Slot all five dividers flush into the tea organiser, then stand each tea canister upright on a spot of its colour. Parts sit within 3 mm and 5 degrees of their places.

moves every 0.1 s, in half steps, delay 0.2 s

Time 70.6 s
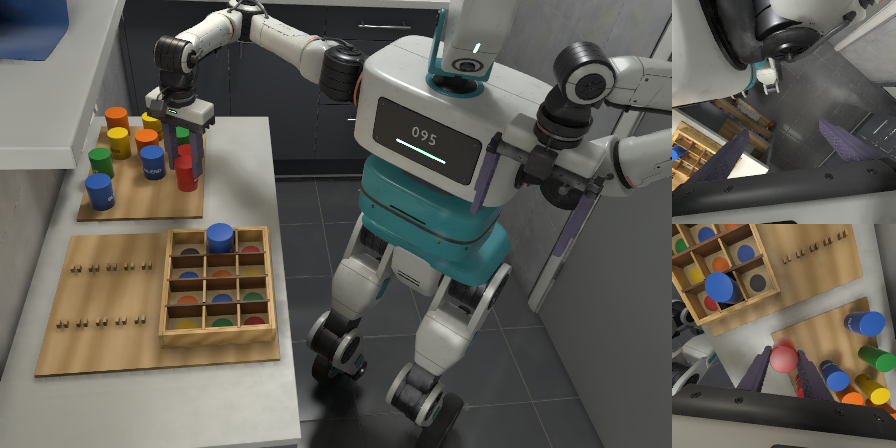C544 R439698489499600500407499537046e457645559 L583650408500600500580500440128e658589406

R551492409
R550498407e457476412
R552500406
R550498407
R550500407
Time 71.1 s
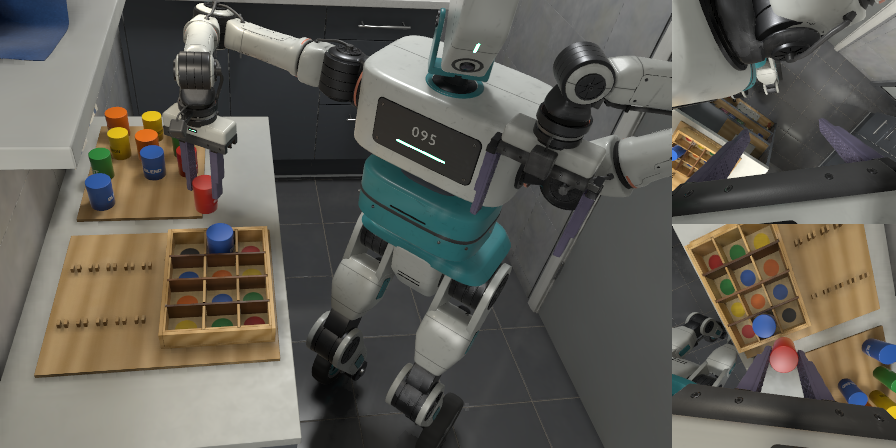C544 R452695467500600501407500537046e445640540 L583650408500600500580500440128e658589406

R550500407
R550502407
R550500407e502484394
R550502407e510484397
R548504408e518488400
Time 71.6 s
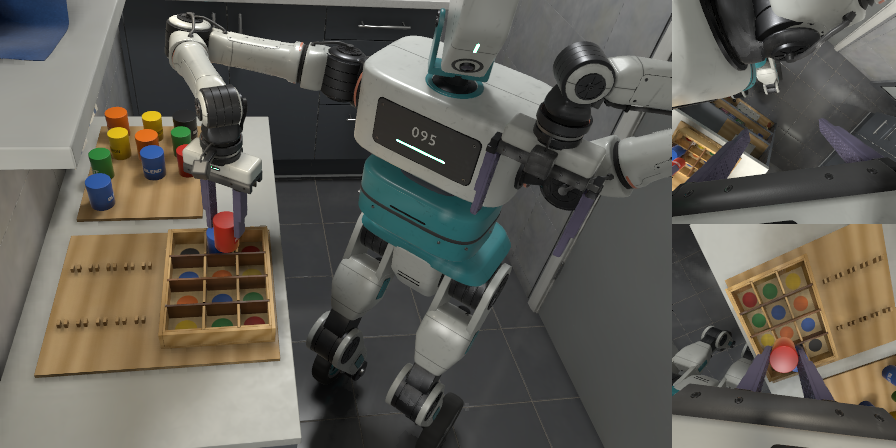C544 R467695438500600501407500537046e440634504 L583650408500600500580500440128e658589406

R546514413
R539524423
R527534448
R515536471
R504528489
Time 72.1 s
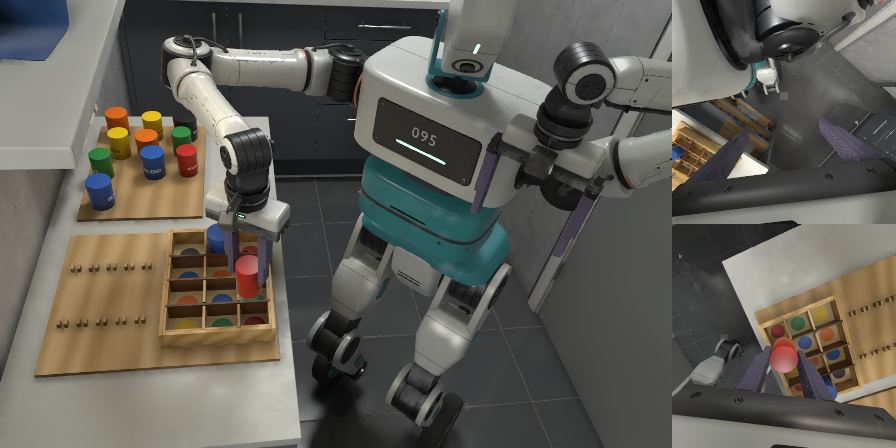C544 R480699415500600501407500537046e445634480 L583650408500600500580500440128e658590406

R501516497
R498508501
R498506501
hold
hold
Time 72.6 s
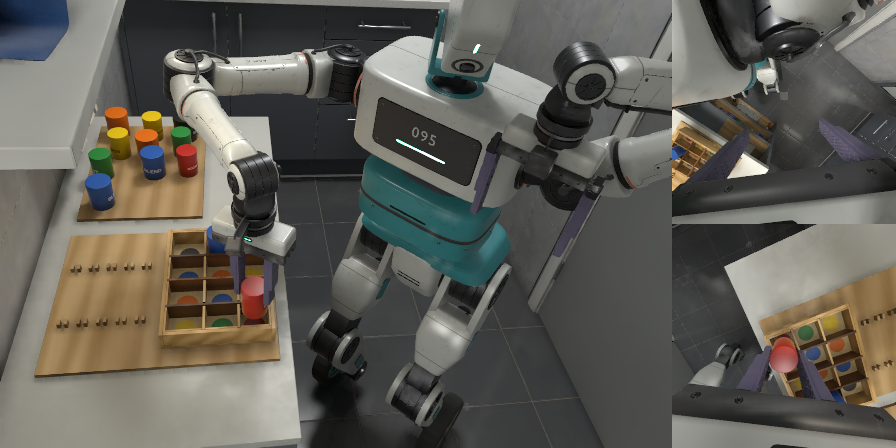C544 R481704412500600500407500537046e445637479 L583650408500600500580500440128e658590406

hold
R500512500
R500528500
R500538500
R498540501
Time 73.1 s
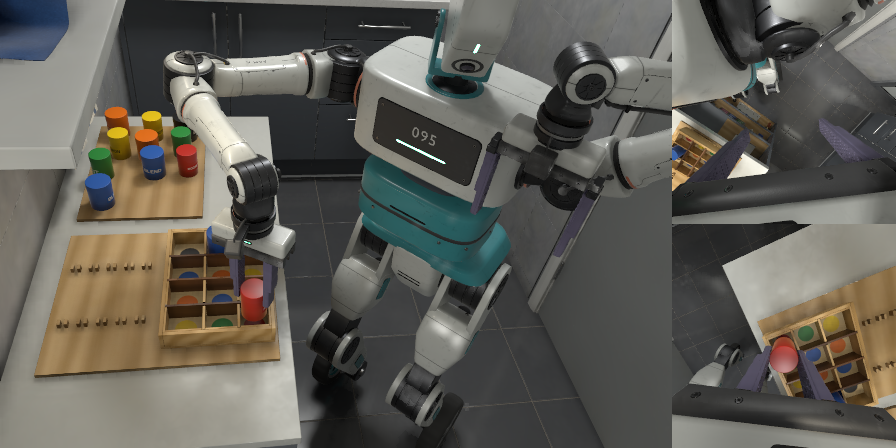C544 R481708412500600500407500537046e445638479 L583650408500600500580500440128e658590406

R500534500
R500524500
R500512500
hold
R500500500
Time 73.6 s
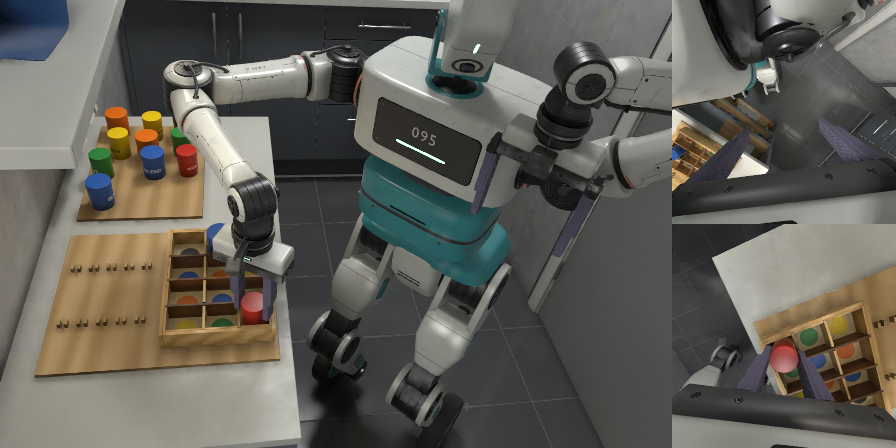C544 R481716413500600500407500537046e445642478 L583650408500600500580500440128e658590406

hold
R500500500500500500511
hold
hold
hold
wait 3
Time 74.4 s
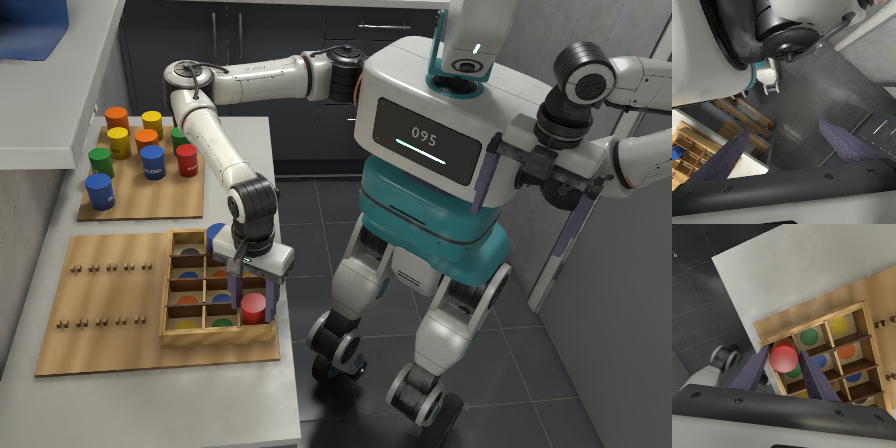C544 R481716412500600500407500537057e445642478 L583650408500600500580500440128e658590406

hold
R500476500
R498452505
R485442531
R473448561500500500505
R463468583e475484586
R459488593e478492600
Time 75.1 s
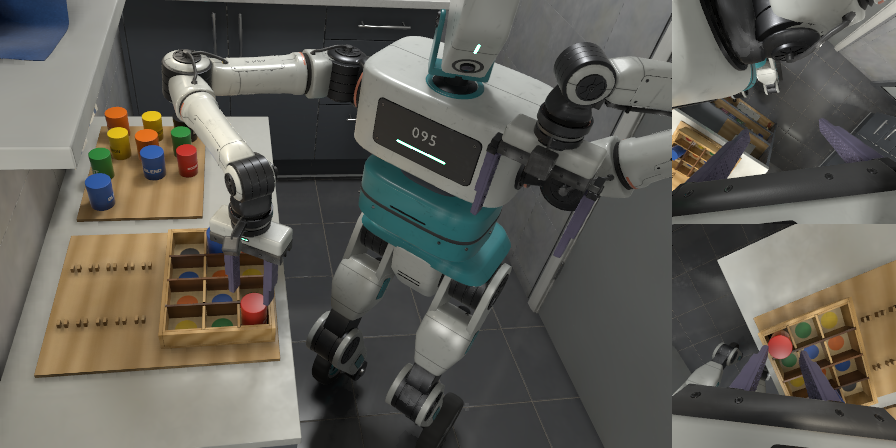C544 R478704419500600499407500537057e443637486 L583650408500600500580500440128e658590406

R457498599
R457500599
R457500599
R456500597
R456500597
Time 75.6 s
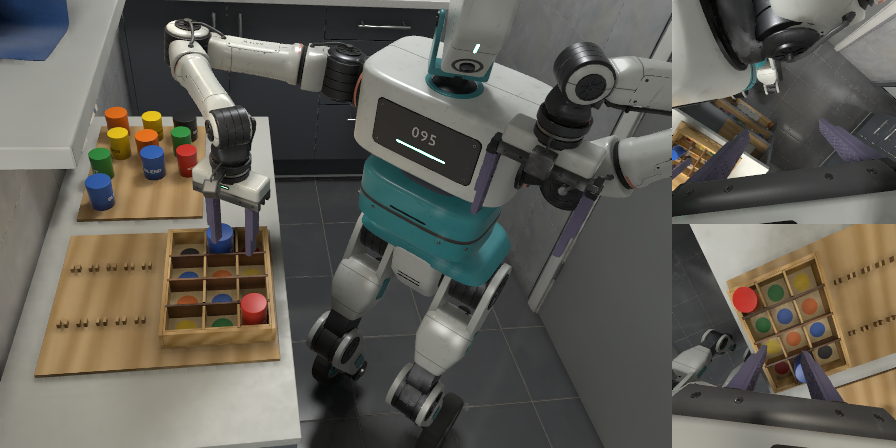C544 R466703446500600499407500537062e439638517 L583650408500600500580500440128e658590406

R456500597
R457500599
R455502600
R456502597
R457500599
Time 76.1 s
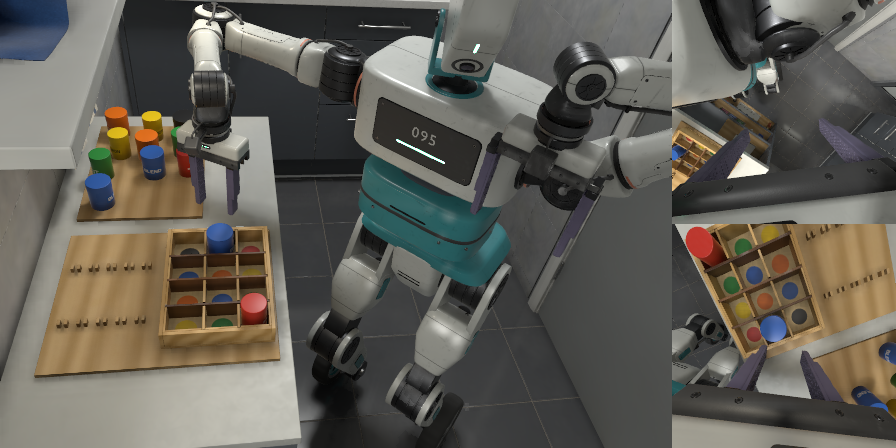C544 R454703474500600499407500537062e449643549 L583650408500600500580500440128e658590406

R457500599e569522579
R456500597e566522567
R456500597e564520554
R455500600e564518548
R456500597e561504542
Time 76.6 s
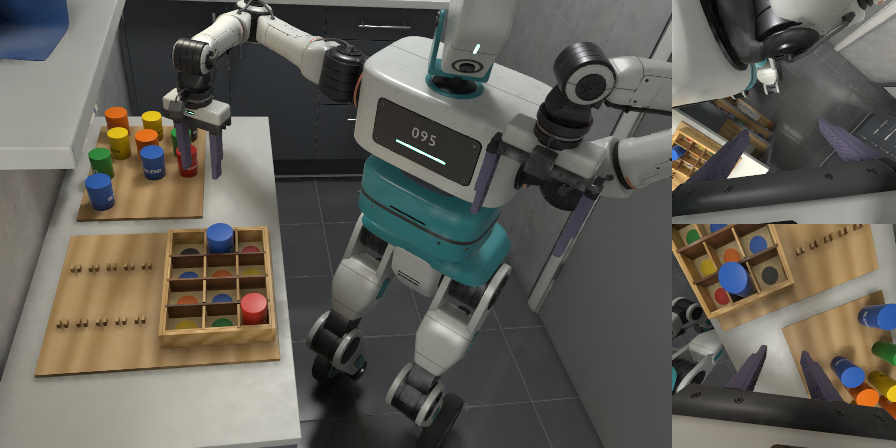C544 R442703501500600499407500537062e469649570 L583650408500600500580500441128e658590406

R456500597e556490536
R456500597e547484527
R456500597e544480524
R459506593
R462510585
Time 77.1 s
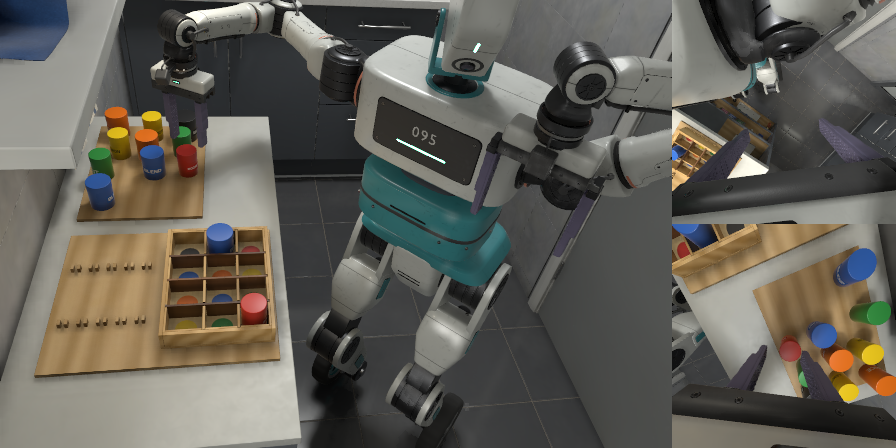C544 R430703528500600499407501537062e484647580 L583650408500600500580500440128e658589406

R470516564
R480522542
R489520520
R498514505
R500508500
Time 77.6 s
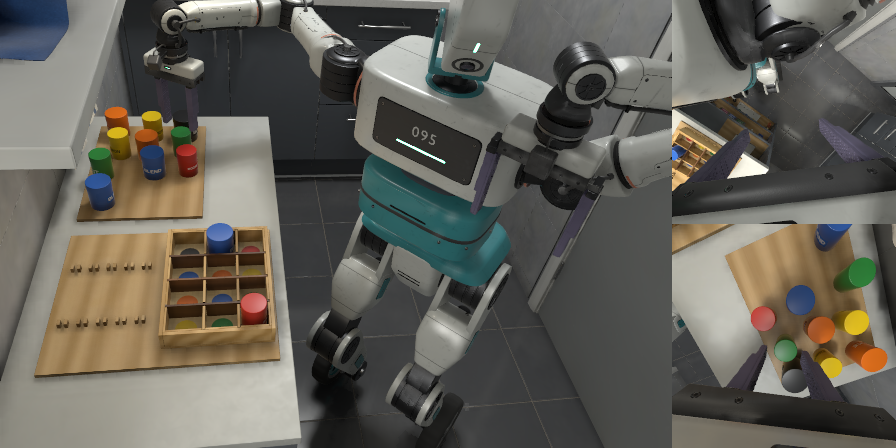C544 R423707544500600500407500537062e488646582 L583650408500600500580500440128e658589406

R501506497
hold
R500500500
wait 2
R500522500e503510501
R499542503
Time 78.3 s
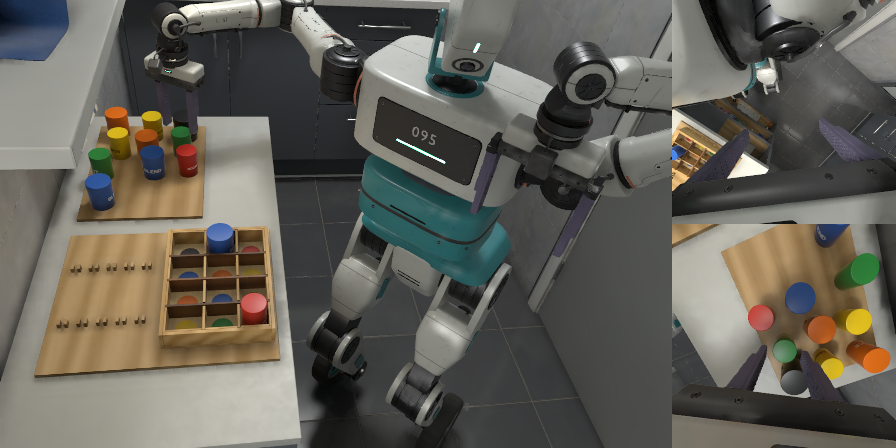C544 R423709544500600500407500537062e488646582 L583650408500600500580500440128e658589406

R497542503
R498532501
R499518498
R500506500
hold
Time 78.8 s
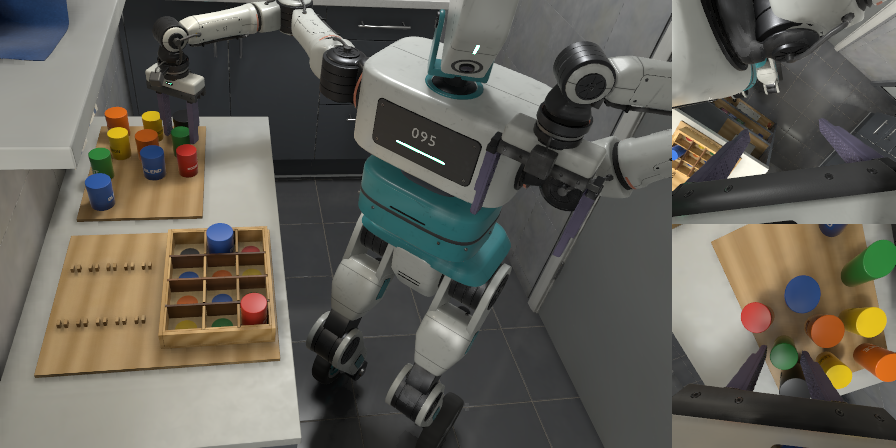C544 R423718544500600500407500537062e488647582 L583650408500600500580500440128e658590406

R500500500500500500473
hold
hold
hold
hold
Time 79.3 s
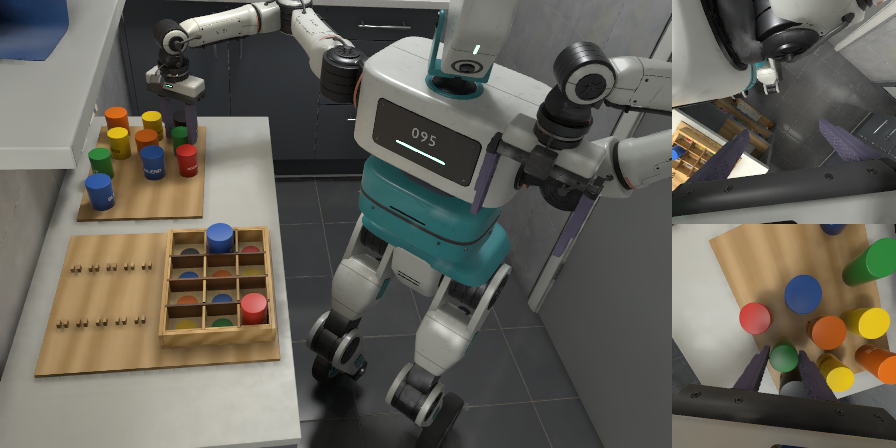C544 R423718544500600500407500537047e488647582 L583650408500600500580500440128e658590406

hold
R504476500
R510452498e508500503
R518430492e505498502
R526416479
R535420460e500466500 Le498500501
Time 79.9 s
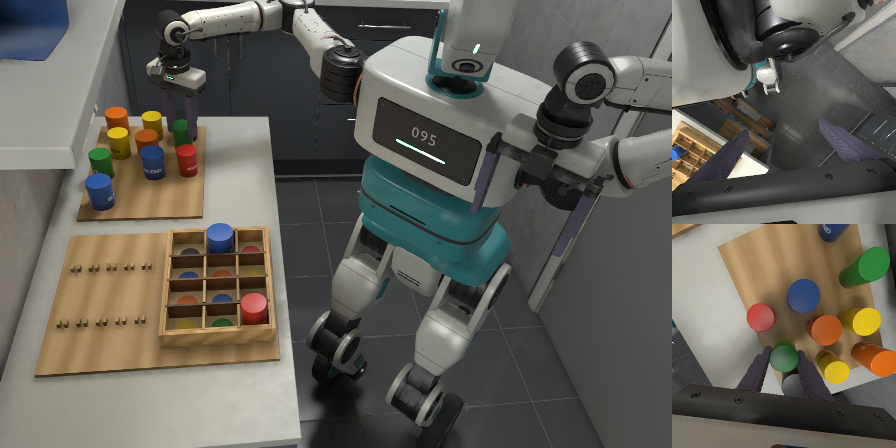C544 R425708543499600500407500537047e489647582 L583650408500600500580500440128e658589406

R541432442e494450496
R543452425e482456490
R544470414e474464486
R544486408e463480482
R543496406
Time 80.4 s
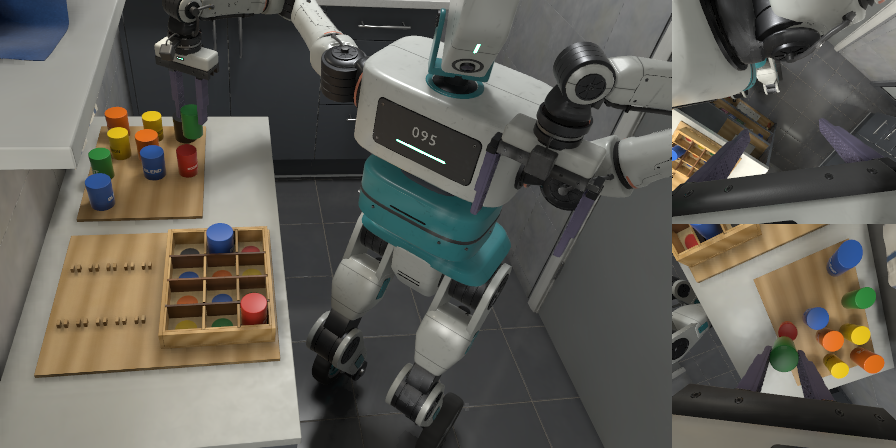C544 R436692526499600501407499537047e486636581 L583650408500600500580500440128e658589406

R540498405
R540500405
R540500405
R541500407
R541500407
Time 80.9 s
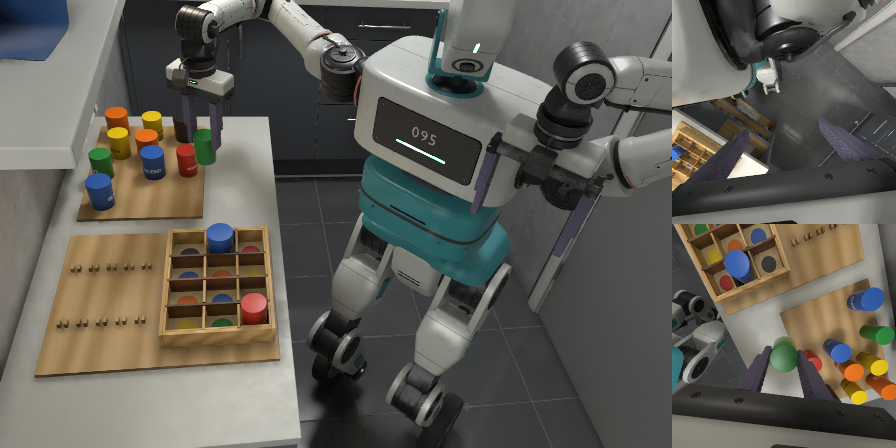C544 R447691500500600501407499537047e469637570 L583650408500600500580500440128e658589406

R542500404
R540500405
R541500407
R540500405e442528382
R540500405e455522378
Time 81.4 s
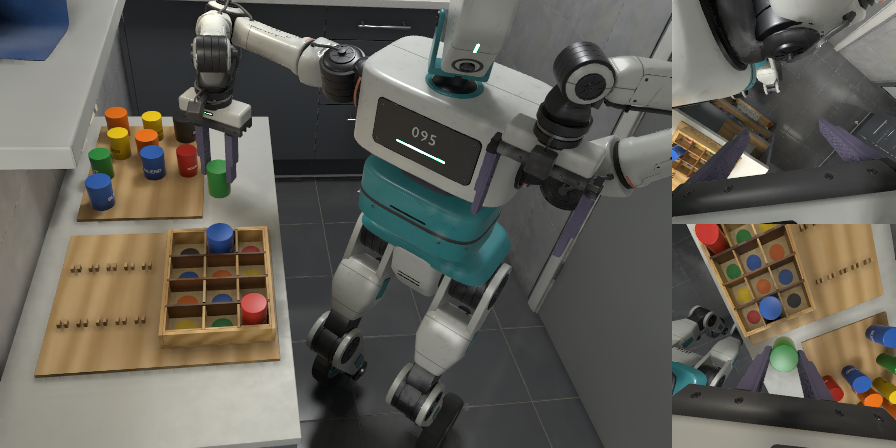C544 R459691474500600500407500537047e447645544 L583650408500600500580500440128e658589406

R542500404e468508381
R543502406e479488391
R543500406e489476393
R541500407e498472400 Le500502500
R538504410e505482405
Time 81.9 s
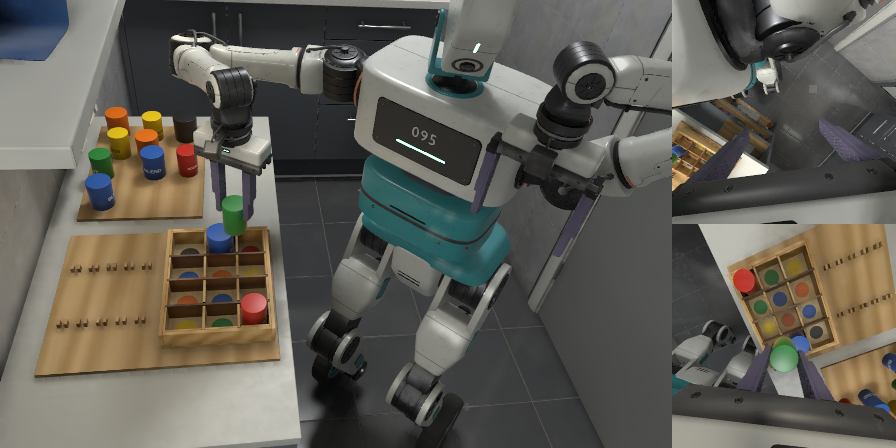C544 R470691447500600501407499537047e439645511 L583650408500600500580500440128e658589406

R536510420e510496416
R527518439e511506438
R517522459e508510464
R509520481e504506485
R502514495
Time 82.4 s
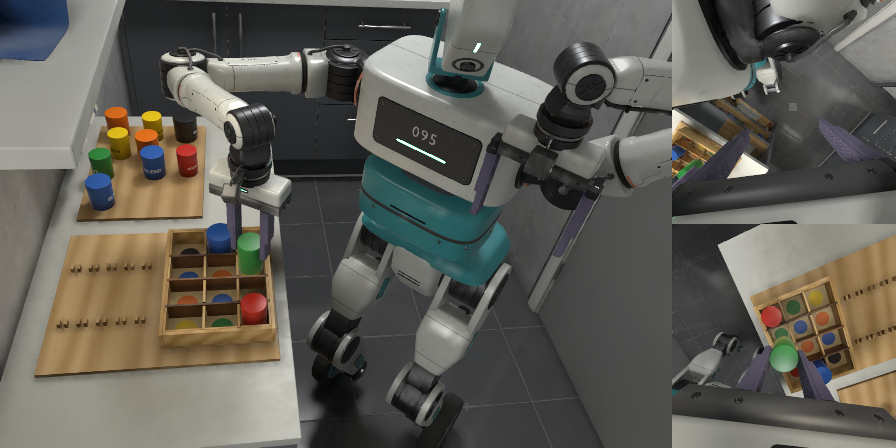C544 R479695428500600500407500537047e441644490 L583650408500600500580500441128e658589406

R498508501
hold
R500502500
hold
hold
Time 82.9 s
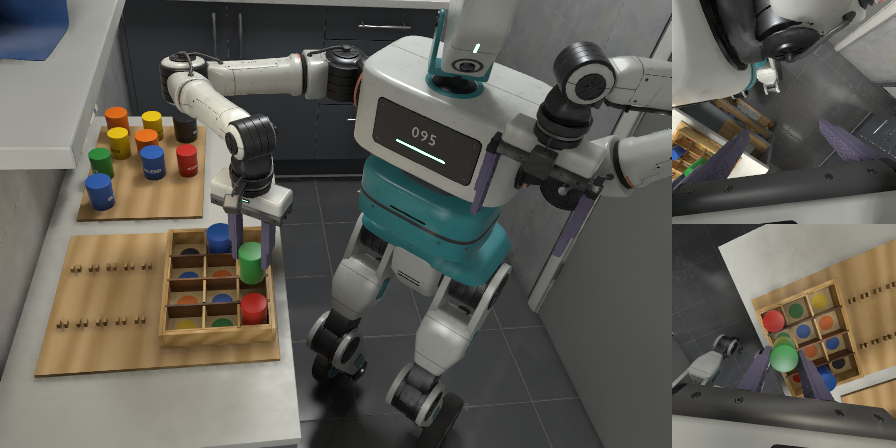C544 R479697427500600500407500537047e441645491 L583650408500600500580500440128e658589406

hold
R503518501
R503538503
R502548504
R500548500
R500546500
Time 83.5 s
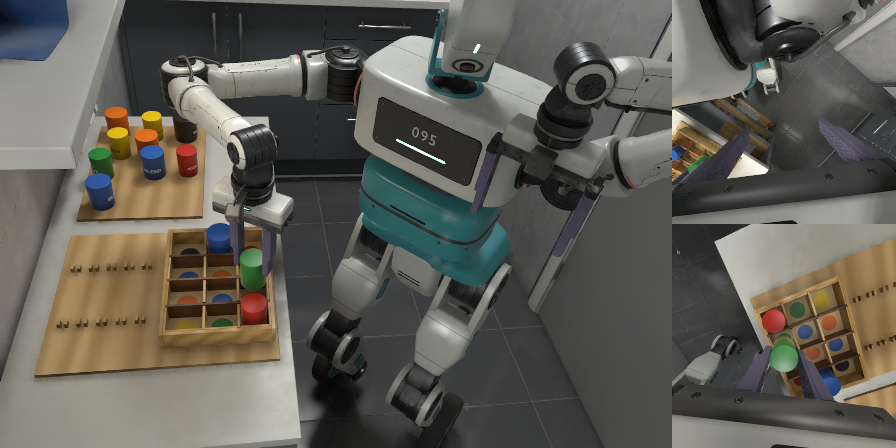C544 R479704428500600500407500537047e441648491 L583650408500600500580500440128e658589406

R500544500
R500536500
R500528500
R500514500
R500504500
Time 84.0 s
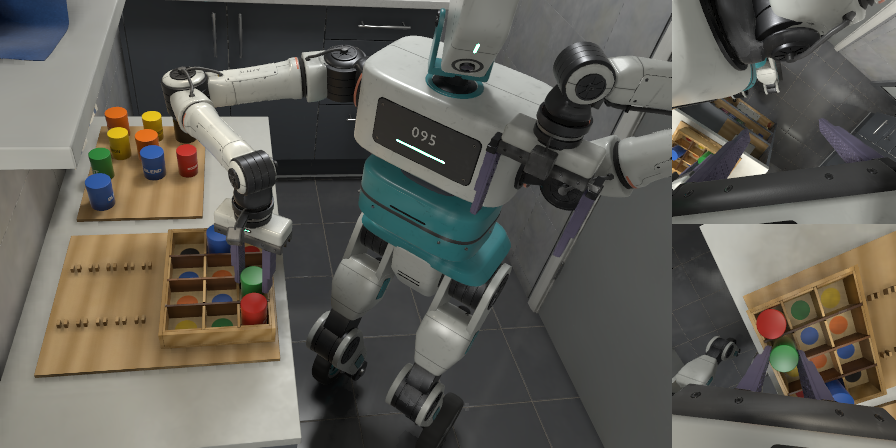C544 R479715427500600500407500537047e441653492 L583650408500600500580500440128e658589406

hold
hold
R500500500500500500511
hold
hold
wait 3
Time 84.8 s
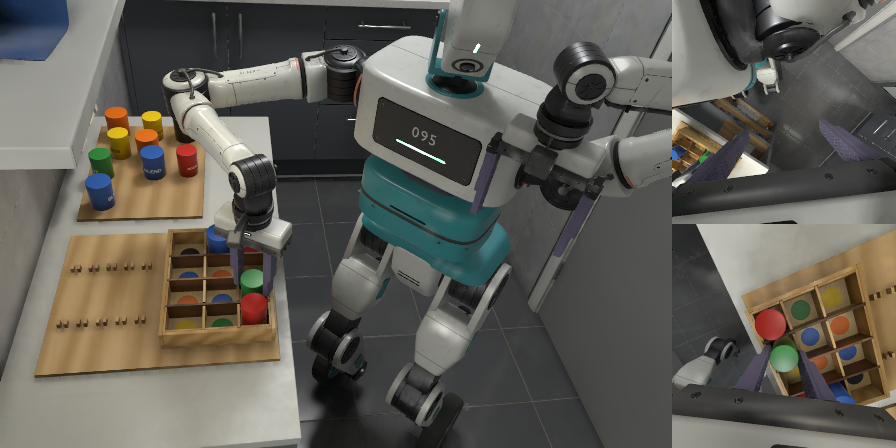C544 R479716427500600500407500537058e441653492 L583650408500600500580500440128e658589406

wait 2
R500476500
R498452505500500500505
R484440527
R469444552
R456466573
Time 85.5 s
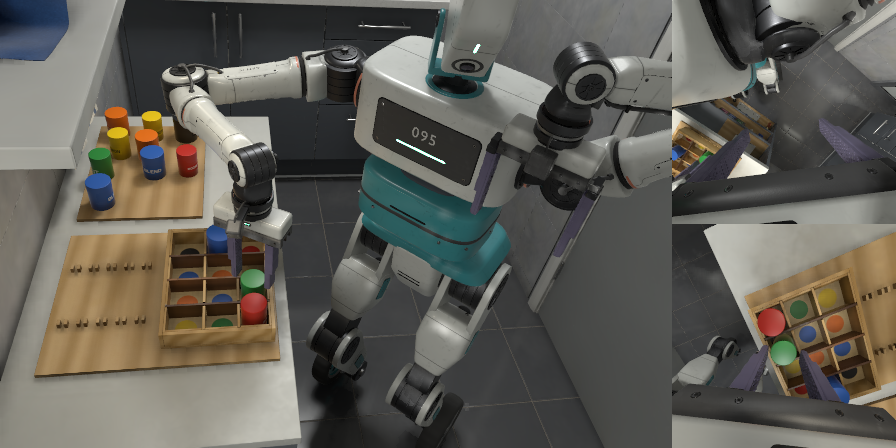C544 R478707430500600500407500537059e440650495 L583650408500600500580500440128e658589406

R449490587
R448500592
R447500590
R447500590
R447500590
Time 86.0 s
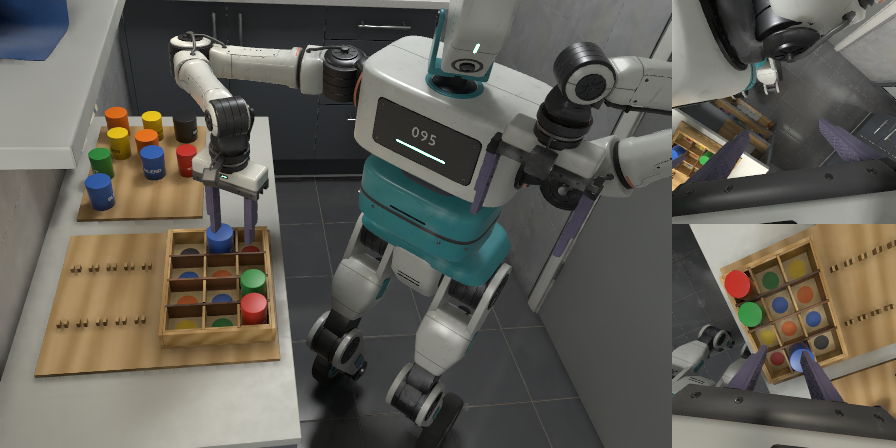C544 R464703453500600499407500537063e440647524 L583650408500600500580500440128e658590406

R447500590
R445500591
R445500591
R447500590
R447500590e557490573
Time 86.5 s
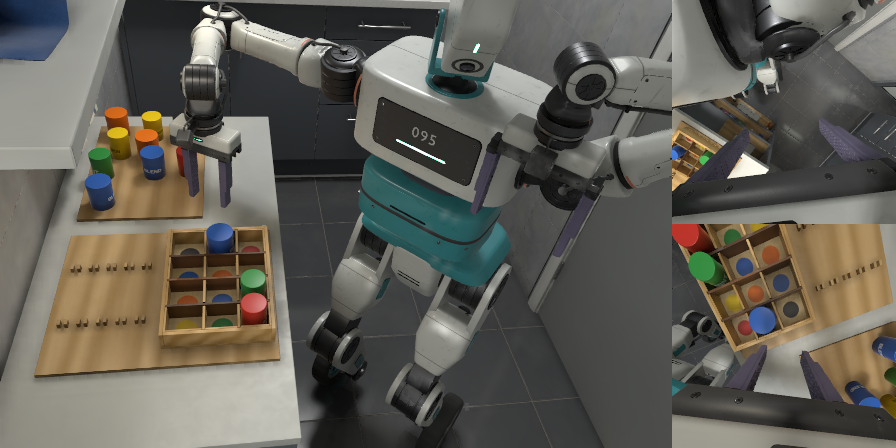C544 R449703479500600499407500537063e453643554 L583650408500600500580500440128e658590406

R448500592e560492563
R445500591e555496552
R445500591
R447500590
R447500590
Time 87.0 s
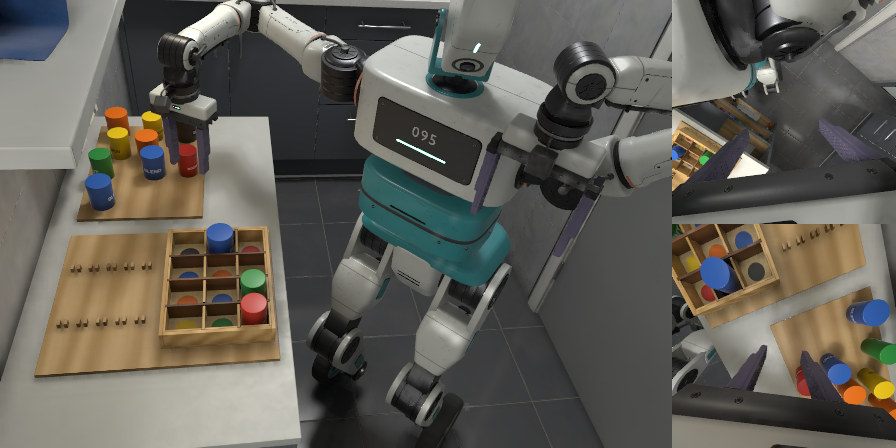C544 R434703504500600499407501537063e469641571 L583650408500600500580500440128e658589406

R447500590
R447500590e528502518
R445500591
R445500591
R447500590
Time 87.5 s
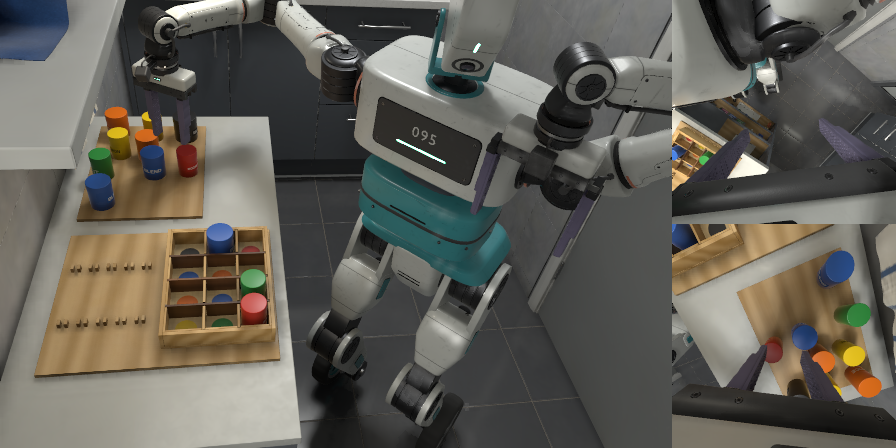C544 R419703530500600499407501537063e478640577 L583650408500600500580500441128e658589406

R447502590
R449506587e491502495
R452510579e489510494
R463516559
R475522538
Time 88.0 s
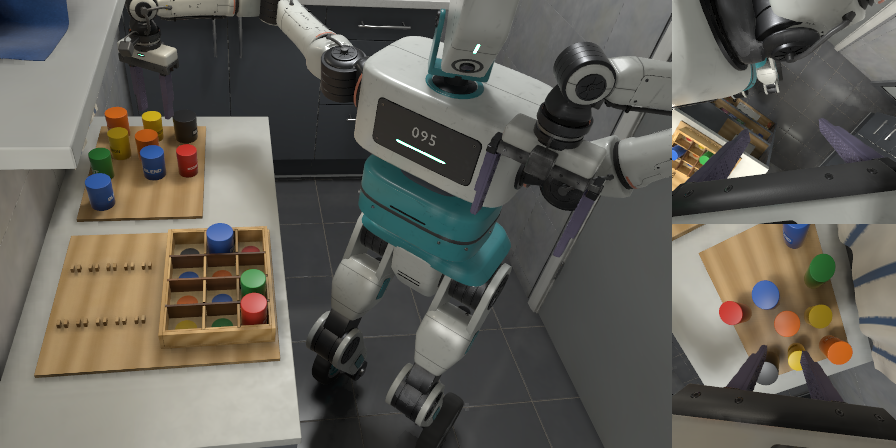C544 R405704554501600499407501537063e477640576 L583650408500600500580500440128e658589406

R487520519
R495514504
R499510498
hold
hold
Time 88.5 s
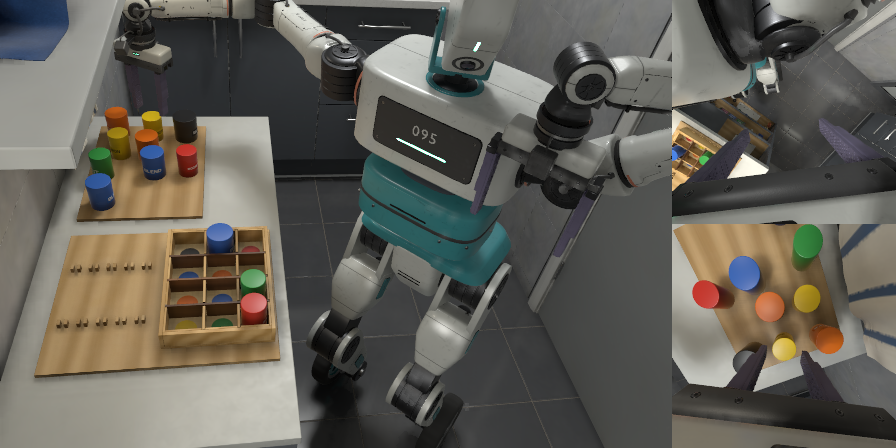C544 R402709559500600500407500537063e475641575 L583650408500600500580500440128e658589406

hold
R498520496
R498540492
R499544494
R499536498
R500520500
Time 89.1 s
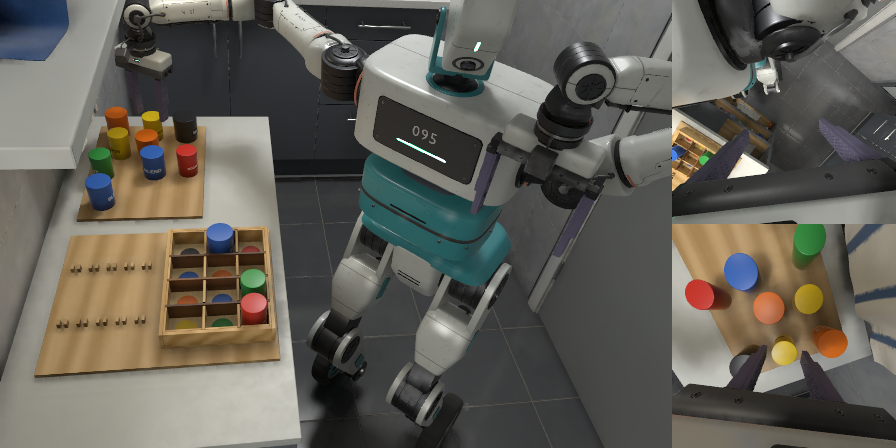C544 R402714558500600500407500537063e475641575 L583650408500600500580500440128e658589406

hold
hold
R500498500500500500473
hold
hold
hold
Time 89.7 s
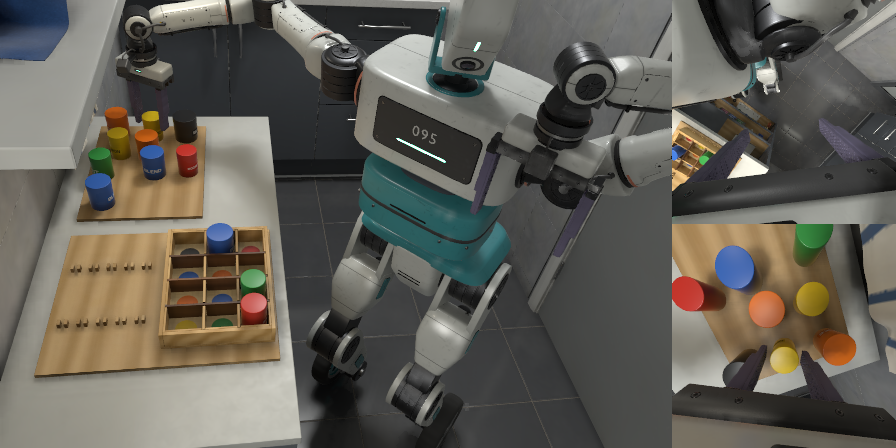C544 R402718558500600500407500537063e474641575 L583650408500600500580500440128e658589406

hold
hold
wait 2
R504476500
R511450499e512500508
R520426491
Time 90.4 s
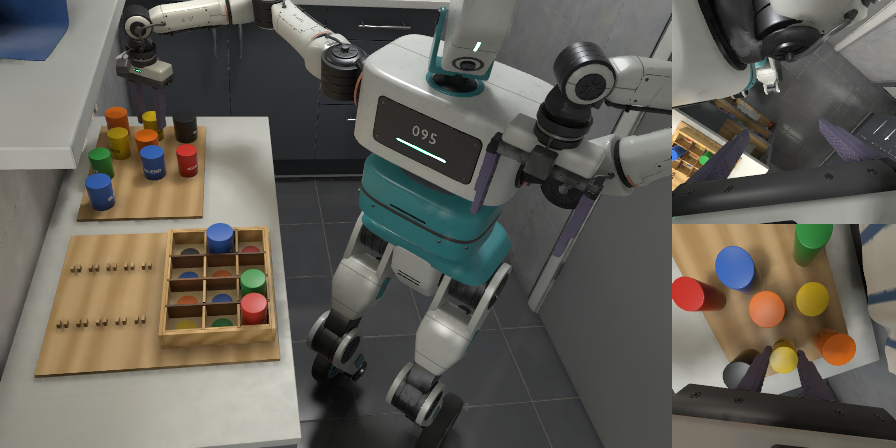C544 R402717558500600500407500537046e475641575 L583650408500600500580500440128e658589406

R531412477
R543416459
R551432439e515496509
R556454424e509504505
R556474415e505492502
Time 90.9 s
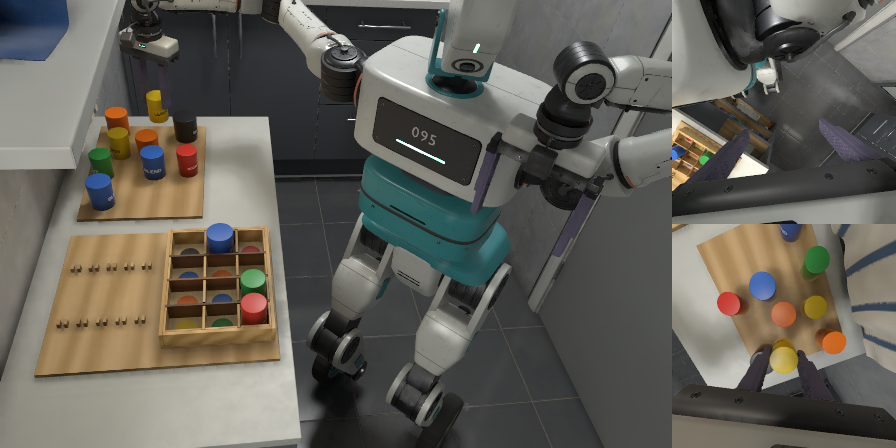C544 R410696551499600500407499537046e480639578 L583650408500600500580500440128e658589406

R558490410
R558498405
R557502404
R557502404
R555502404e461508476
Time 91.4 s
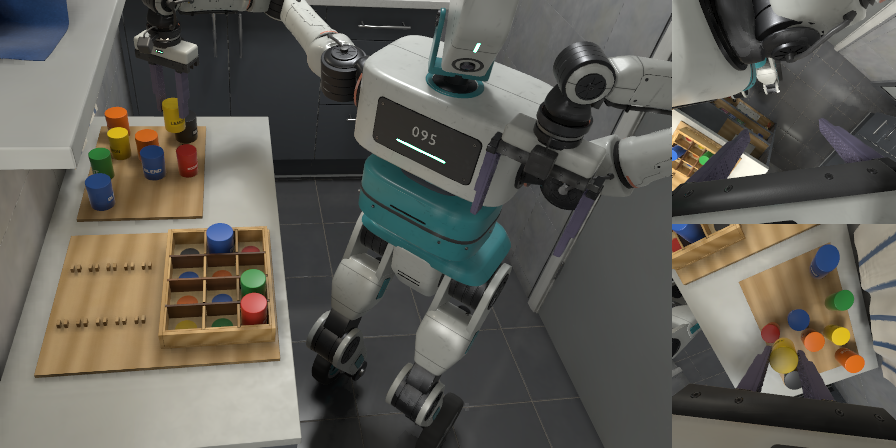C544 R426691527499600501407499537046e479637577 L583650408500600500580500440128e658589406

R556500406e454514471
R556500406
R556502406
R556502406
R556500406
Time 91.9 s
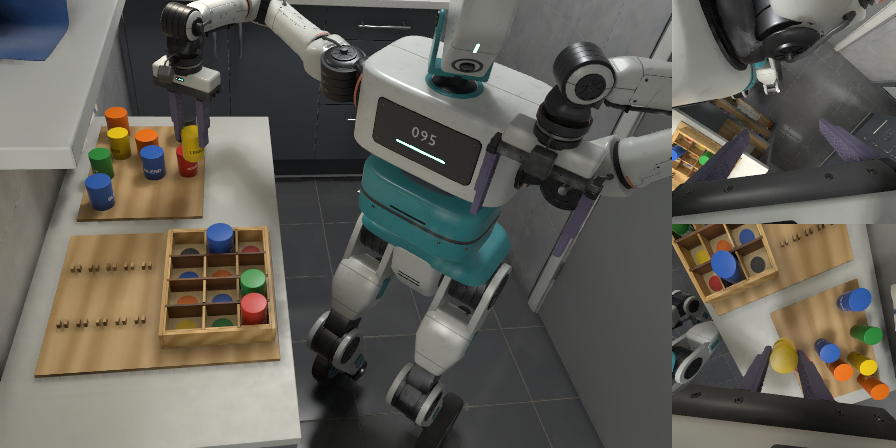C544 R441691501499600501407499537046e466639568 L583650408500600500580500440128e658589406

R557500408
R557500408
R556500406
R556500406
R554500407e456514379
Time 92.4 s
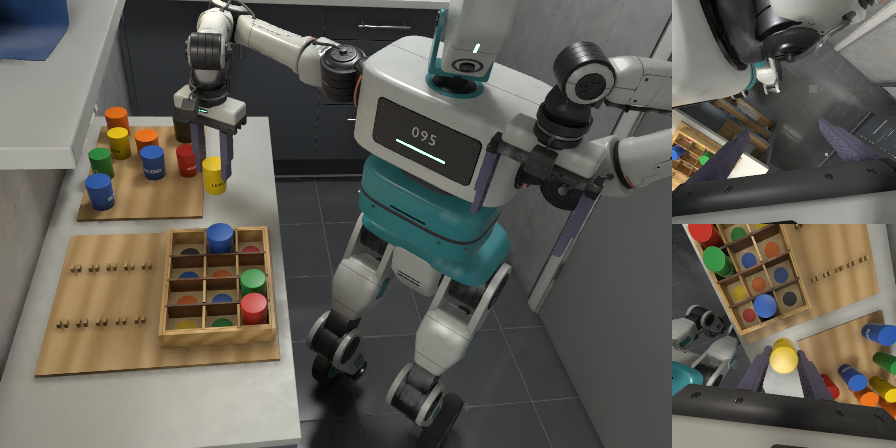C544 R457691475500600500407499537046e447645544 L583650408500600500580500440128e658589406

R555502409e469506380
R554504412e480498388
R549510418e491492399
R538516439e498496428
R526522460
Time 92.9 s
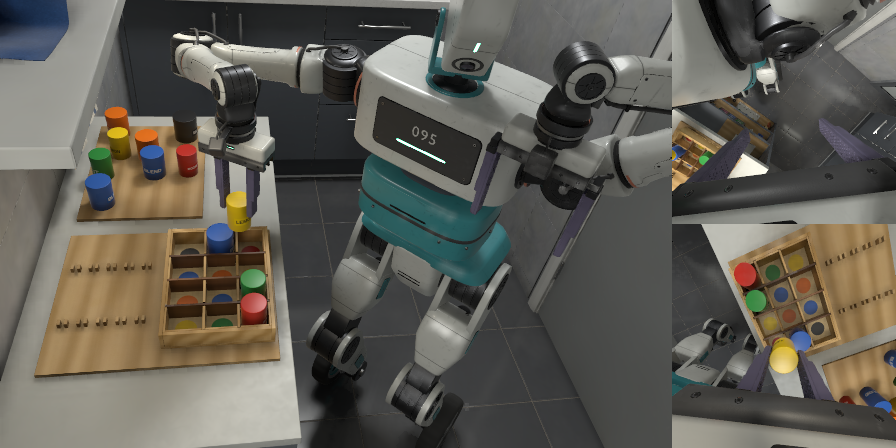C544 R472692450500600501407499537046e439646511 L583650408500600500580500440128e658589406

R511520480
R502516495
R500508500
R501504502
hold
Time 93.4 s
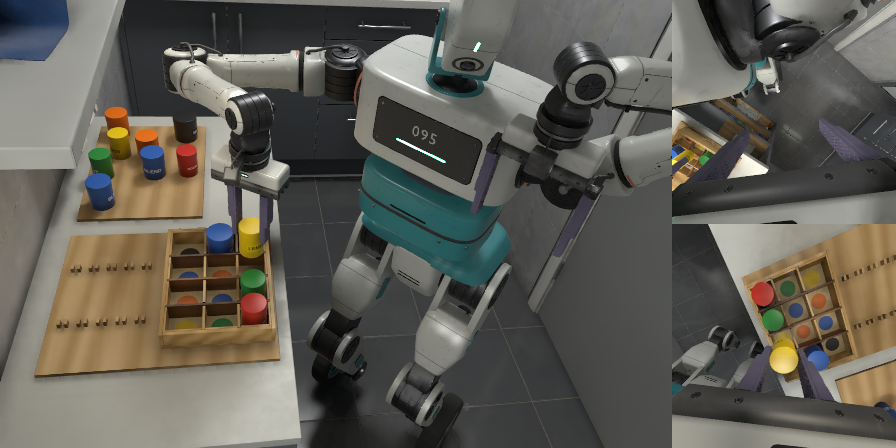C544 R477697442500600500407500537046e439648505 L583650408500600500580500440128e658589406

hold
hold
R500520500
R499540498
R499546498
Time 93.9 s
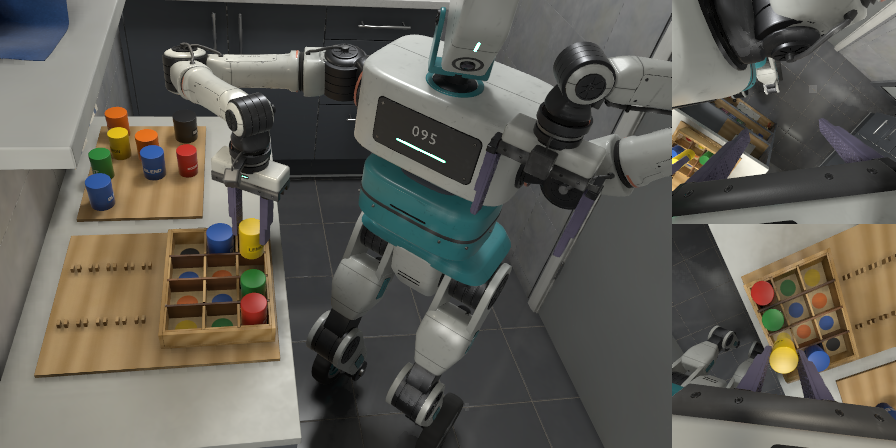C544 R477699443500600500407500537046e439649505 L583650408500600500580500440128e658589406

R500546500
R501546502
R500544500
R498536501
R500528500
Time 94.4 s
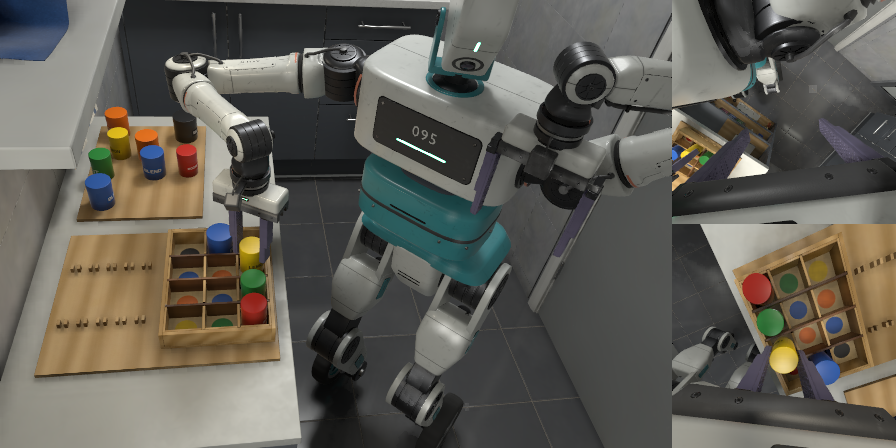C544 R477712442500600500407500537046e439654507 L583650408500600500580500440128e658589406

hold
R500504500
hold
hold
R500500500500500500511
hold
